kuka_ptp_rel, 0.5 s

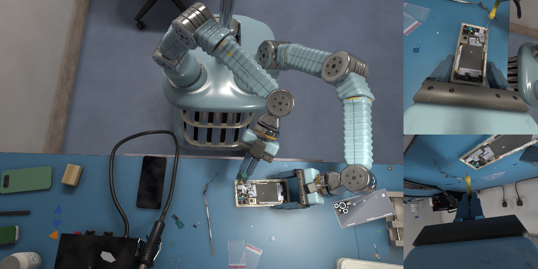R joints -61 36 -17 77 -61 71 86, 575 42 101, 75 -37 -55, 44 90 -1, 8. L joints 13 32 18 65 19 81 92, 601 157 23, 4 -74 -67, -100 -6 0, 77. Torso joints 245. Camera 754 -77 930, -34 0 -94, -3 100 1

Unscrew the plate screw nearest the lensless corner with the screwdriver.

R: PTP_REL {A1 0.08, A2 0.61, A3 -0.07, A4 -0.89, A5 0.34, A6 0.65, A7 -0.08}
R: GRIP(0.2)
L: GRIP(67.5)
